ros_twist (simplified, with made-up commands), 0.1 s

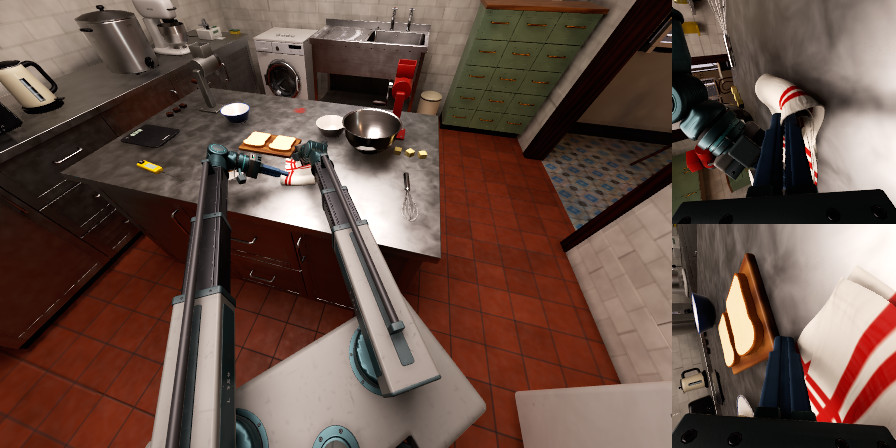R 862 -301 17, 82 7 -56, -56 -4 -83, 0. L 733 -209 43, -31 -84 -45, 16 42 -89, 2. Camera 27 -38 606, 54 -31 -78, -49 -87 0

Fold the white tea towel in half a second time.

right_twist: {linear: {x: 0.000, y: 0.000, z: 0.000}, angular: {x: 0.00, y: 0.00, z: 0.00}}
right_gripper: {position: 0.000}
left_twist: {linear: {x: 0.000, y: 0.000, z: 0.000}, angular: {x: 0.00, y: 0.00, z: 0.00}}
left_gripper: {position: 0.000}
